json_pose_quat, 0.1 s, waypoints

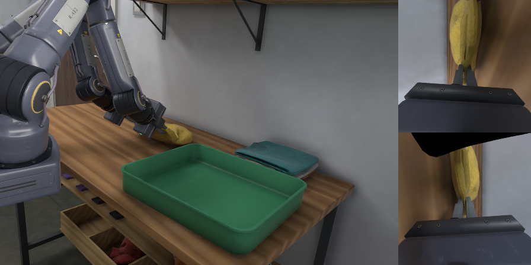R 521 -81 71, 76 33 -56, 57 8 82, 7. L 508 55 69, 82 6 -57, -57 -7 -82, 7. Base. Camera -84 -913 392, 65 70 -30, 75 -66 8
{"right": {"position": [0.521, -0.081, 0.071], "rotation": [0.229, 0.539, 0.699, 0.410], "gripper": 0.007}, "left": {"position": [0.508, 0.055, 0.069], "rotation": [0.335, -0.658, 0.593, -0.321], "gripper": 0.007}, "base": [0.000, 0.000, 0.000]}

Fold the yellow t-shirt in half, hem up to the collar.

{"right": {"position": [0.511, -0.084, 0.065], "rotation": [0.221, 0.543, 0.701, 0.407], "gripper": 0.006}, "left": {"position": [0.498, 0.053, 0.063], "rotation": [0.330, -0.661, 0.595, -0.317], "gripper": 0.005}}
